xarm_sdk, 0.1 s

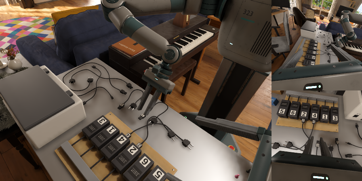R 529 -196 72, 53 -1 -85, -3 -100 0, 28. L 695 66 309, -2 -88 -47, -93 -16 34, 128. Camera 913 102 647, -54 -49 -69, -70 71 4
right.set_servo_cartesian([528.8, -195.7, 72.5, -179.8, -31.9, -2.0])
right.set_gripper_position(185)
left.set_servo_cartesian([695.1, 66.0, 309.2, 144.6, -54.4, -50.0])
left.set_gripper_position(850)

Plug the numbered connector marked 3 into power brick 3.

right.set_servo_cartesian([498.1, -204.9, 67.9, -180.0, -34.0, -2.6])
left.set_servo_cartesian([695.4, 65.8, 309.0, 144.7, -54.4, -50.1])
